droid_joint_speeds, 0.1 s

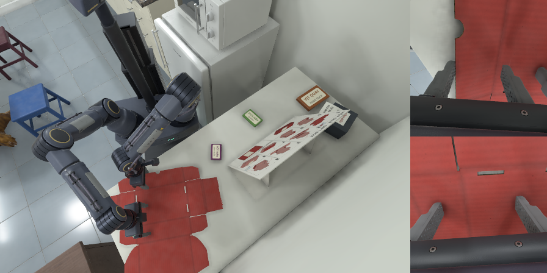R joints -5 47 16 70 -23 68 -64, 571 -76 16, 0 18 -98, -100 1 0, 99. L joints -27 40 21 94 -35 64 -29, 409 -55 37, 10 0 -99, 99 -6 10, 62. Torso joints 352. Base. Camera 670 210 920, -41 3 -91, 21 97 -6

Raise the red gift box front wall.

[0.00, 0.00, 0.00, 0.00, 0.00, 0.00, 0.00, 0.09, -0.15, -0.10, -0.09, 0.00, -0.25, -0.06, 0.12, 0.53, 0.000, 0.000, 0.000, 0.00]
